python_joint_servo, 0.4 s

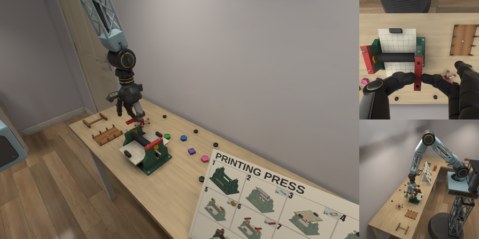R joints -14 45 -6 122 18 13 -87, 587 79 177, 1 0 -100, 19 98 0, 10, tips 0 -20 158, 30 95 176, 0 14 160, -30 98 175. Torso joints 750. Base. Camera 148 -519 640, 66 50 -56, 58 -81 -3
arm.servo_j([-0.239, 0.789, -0.104, 2.125, 0.308, 0.234, -1.511])
arm.gripper.move(0.010)
arm.move_thumb(0.000, -0.020, 0.158)
arm.move_index(0.030, 0.095, 0.176)
arm.move_middle(0.000, 0.014, 0.160)
arm.move_ring(-0.030, 0.098, 0.175)
torso.move(0.750)
base.move(0.000, 0.000, 0.000)

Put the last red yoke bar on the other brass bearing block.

arm.servo_j([-0.220, 0.826, -0.067, 2.151, 0.288, 0.173, -1.539])
arm.gripper.move(0.000)
arm.move_thumb(0.000, -0.016, 0.156)
arm.move_index(0.030, 0.094, 0.176)
arm.move_middle(0.000, 0.008, 0.157)
arm.move_ring(-0.030, 0.095, 0.176)
